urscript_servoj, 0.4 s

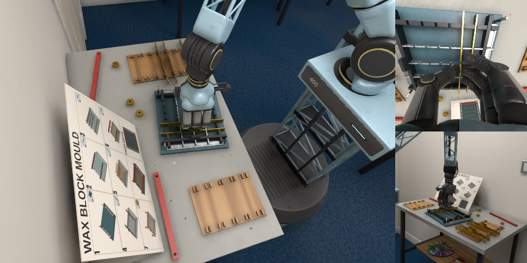R joints 61 43 51 126 -54 37 -44, 550 -158 870, 2 5 -100, 31 95 5, 0, tips 0 -13 176, 30 14 178, 0 8 176, -30 13 178. Torso joints 505. Camera 836 243 1610, -32 -40 -86, -88 46 11
servoj([1.0657, 0.7521, 0.8823, 2.1961, -0.9388, 0.6377, -0.7624])
rq_move(255)
set_thumb([0.000, -0.013, 0.176])
set_index([0.030, 0.014, 0.178])
set_middle([0.000, 0.008, 0.176])
set_ring([-0.030, 0.013, 0.178])
set_torso([0.505])

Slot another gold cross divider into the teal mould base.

servoj([1.0466, 0.7611, 0.8596, 2.1979, -0.9579, 0.6202, -0.7441])
set_thumb([0.000, -0.006, 0.173])
set_middle([0.000, -0.004, 0.171])
set_ring([-0.030, 0.014, 0.178])
